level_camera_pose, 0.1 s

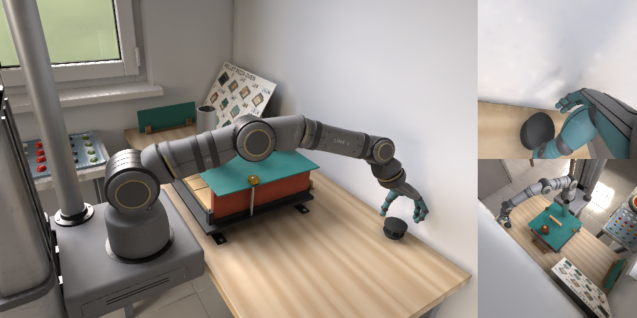R 447 529 688, 0 100 0, 98 0 -17, 70, tips 12 -2 104, 18 80 105, 3 80 105. Base. Camera 601, 2 48 88, 100 -4 0
R612632422500600500598500483070t500500500i500500500m500500500 B500500500

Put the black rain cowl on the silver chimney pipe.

R612638422i500501500
